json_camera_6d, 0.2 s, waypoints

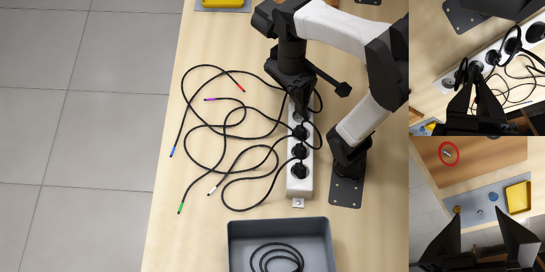R 109 -537 1671, 10 57 81, -20 81 -55, 75. L 215 -71 1389, 6 56 83, -77 56 -32, 13. Camera 2074, -6 -55 -83
{"right": {"position": [0.109, -0.537, 1.671], "rotation": [0.975, 0.110, -0.193, -0.200, 0.812, -0.549], "gripper": 0.075}, "left": {"position": [0.215, -0.071, 1.389], "rotation": [0.636, 0.616, -0.464, -0.769, 0.555, -0.316], "gripper": 0.013}}

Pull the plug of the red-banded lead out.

{"right": {"position": [0.109, -0.537, 1.671], "rotation": [0.975, 0.110, -0.193, -0.200, 0.812, -0.549], "gripper": 0.075}, "left": {"position": [0.212, -0.102, 1.347], "rotation": [0.633, 0.615, -0.470, -0.772, 0.549, -0.321], "gripper": 0.003}}
